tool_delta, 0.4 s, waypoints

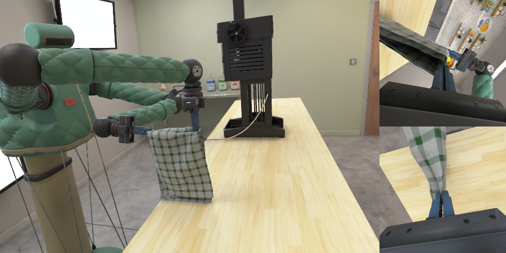R -2 253 914, 0 100 -1, 30 1 95, 4. L -194 264 974, 95 9 -30, 15 -97 18, 3. Camera 1499, -3 26 97, 99 10 0

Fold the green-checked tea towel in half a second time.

R500495495499500500499 L495503499500500501497
